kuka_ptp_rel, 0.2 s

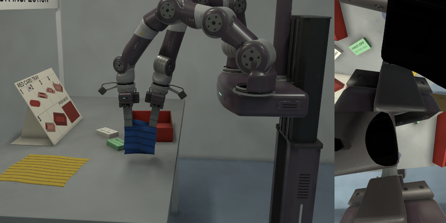R joints -31 17 51 92 -25 13 54, 390 -15 149, 18 0 -98, 2 -100 1, 2. L joints -25 51 15 76 3 41 -156, 482 -13 149, -6 -1 -100, -2 100 -1, 3. Torso joints 786. Base. Camera 301 1413 580, 2 -97 -26, -100 -3 1

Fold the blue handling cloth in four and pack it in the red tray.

R: GRIP(3.9)
L: GRIP(5.0)
SET_base({forward -7.3, left -60.0, turn_left 0.63})
